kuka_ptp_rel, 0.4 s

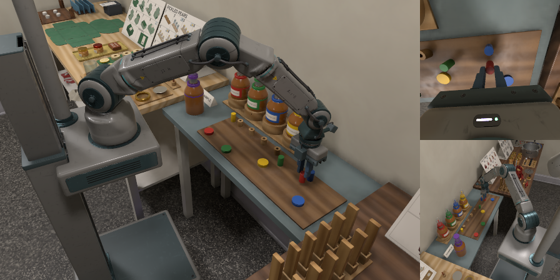R joints 42 60 17 78 -21 44 -26, 584 -323 69, 1 -1 -100, 13 -99 1, 20. Torso joints 552. Base. Camera -25 -903 816, 34 72 -61, 90 -44 -2

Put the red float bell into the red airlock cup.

PTP_REL {A1 -3.53, A2 -9.10, A3 1.03, A4 5.22, A5 2.13, A6 4.05, A7 3.97}
GRIP(0.0)
